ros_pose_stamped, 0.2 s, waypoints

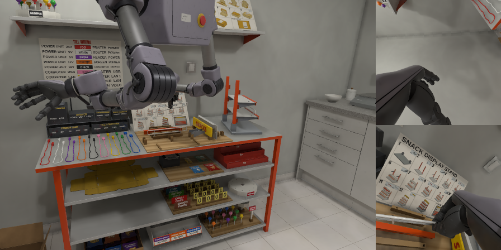R 419 -445 197, 5 -6 -100, 66 -75 7, 0, tips 14 39 125, 21 49 125, 5 49 125, -12 42 59, -27 39 54. L 235 436 354, 6 86 -51, -98 -6 -21, 96, tips 15 12 123, 26 -105 124, 5 -106 125, -16 -106 122, -40 -102 103. Base. Camera -644 730 555, 59 -76 -29, -79 -62 2
right_pose: {position: {x: 0.4191, y: -0.4447, z: 0.1969}, orientation: {x: 0.935, y: 0.353, z: 0.011, w: 0.035}}
right_gripper: {position: 0.0000}
right_thumb: {thumb_x: 0.0141, thumb_y: 0.0394, thumb_z: 0.1246}
right_index: {index_x: 0.0205, index_y: 0.0486, index_z: 0.1249}
right_middle: {middle_x: 0.0050, middle_y: 0.0494, middle_z: 0.1247}
right_ring: {ring_x: -0.0116, ring_y: 0.0417, ring_z: 0.0590}
right_little: {little_x: -0.0274, little_y: 0.0388, little_z: 0.0538}
left_pose: {position: {x: 0.2351, y: 0.4356, z: 0.3538}, orientation: {x: -0.669, y: 0.555, z: 0.290, w: 0.399}}
left_gripper: {position: 0.0960}
left_thumb: {thumb_x: 0.0151, thumb_y: 0.0120, thumb_z: 0.1231}
left_index: {index_x: 0.0259, index_y: -0.1054, index_z: 0.1244}
left_middle: {middle_x: 0.0050, middle_y: -0.1062, middle_z: 0.1253}
left_ring: {ring_x: -0.0161, ring_y: -0.1063, ring_z: 0.1217}
left_little: {little_x: -0.0397, little_y: -0.1020, little_z: 0.1032}
base: {forward: 0.0000, left: 0.0000, turn_left: 0.000}

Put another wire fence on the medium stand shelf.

right_pose: {position: {x: 0.4262, y: -0.4723, z: 0.2400}, orientation: {x: 0.946, y: 0.320, z: 0.009, w: 0.055}}
right_thumb: {thumb_x: 0.0158, thumb_y: 0.0468, thumb_z: 0.1222}
right_index: {index_x: 0.0205, index_y: 0.0469, index_z: 0.1241}
right_middle: {middle_x: 0.0050, middle_y: 0.0488, middle_z: 0.1234}
right_ring: {ring_x: -0.0114, ring_y: 0.0409, ring_z: 0.0595}
right_little: {little_x: -0.0271, little_y: 0.0386, little_z: 0.0540}
left_pose: {position: {x: 0.2350, y: 0.4355, z: 0.3539}, orientation: {x: -0.669, y: 0.555, z: 0.290, w: 0.399}}
base: {forward: 0.0000, left: -0.0001, turn_left: 0.000}
